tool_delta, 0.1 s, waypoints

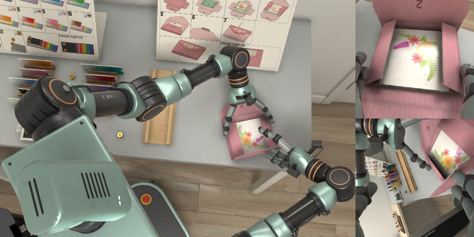R 268 1167 291, -64 51 58, 37 86 -34, 107, tips 0 -63 145, 12 61 147, -12 61 147. L 233 1278 378, 25 67 -70, -96 7 -28, 126, tips 0 75 146, 12 -74 146, -12 -74 146. Base. Camera 1308, 0 95 30, 100 0 0

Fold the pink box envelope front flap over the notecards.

R508496522501501501501t500500500i500500500m500500500 L500500500501499501499t500498501i500500500m500502501 B500499500
